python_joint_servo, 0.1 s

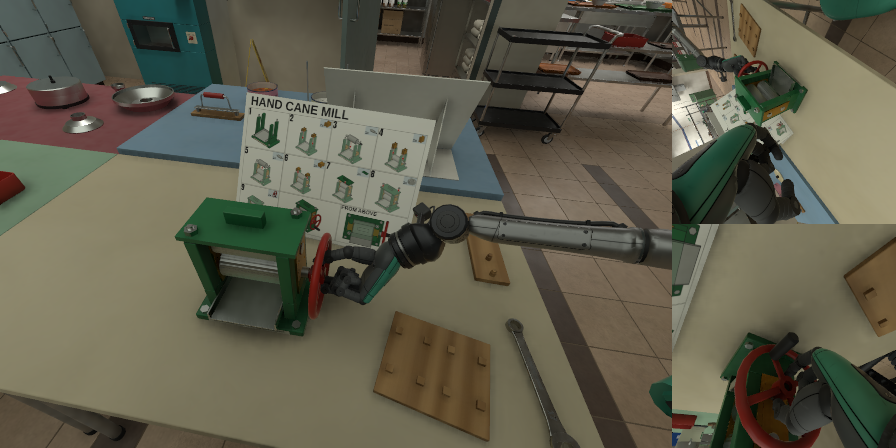R joints 73 74 -88 118 119 -36 145, 448 -108 906, 44 90 -6, -32 9 -94, 13, tips 15 35 122, 15 82 124, 6 44 63, -10 43 56, -22 42 51. L joints 80 96 -58 127 105 -56 -95, 468 303 1081, 81 13 -57, 14 90 41, 16, tips 17 -25 107, 17 -69 108, 7 -44 74, -10 -40 66, -21 -39 60. Torso joints 244. Base. Head -17 36. Camera 138 -26 1302, 70 -24 -67, -29 -95 4
right.servo_j([1.274, 1.289, -1.539, 2.062, 2.070, -0.630, 2.526])
right.gripper.move(0.013)
right.move_thumb(0.015, 0.035, 0.122)
right.move_index(0.015, 0.082, 0.124)
right.move_middle(0.006, 0.044, 0.063)
right.move_ring(-0.010, 0.043, 0.056)
right.move_little(-0.022, 0.042, 0.051)
left.servo_j([1.401, 1.669, -1.013, 2.211, 1.837, -0.974, -1.662])
left.gripper.move(0.016)
left.move_thumb(0.017, -0.025, 0.107)
left.move_index(0.017, -0.069, 0.108)
left.move_middle(0.007, -0.044, 0.074)
left.move_ring(-0.010, -0.040, 0.066)
left.move_little(-0.021, -0.039, 0.060)
torso.move(0.244)
base.move(0.000, 0.000, 0.000)
head.move(-0.302, 0.621)

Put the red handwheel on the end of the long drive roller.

right.gripper.move(0.031)
right.move_thumb(0.015, 0.018, 0.124)
right.move_index(0.015, 0.086, 0.125)
right.move_middle(0.006, 0.043, 0.072)
right.move_ring(-0.010, 0.041, 0.063)
right.move_little(-0.021, 0.040, 0.057)
left.move_middle(0.007, -0.044, 0.073)
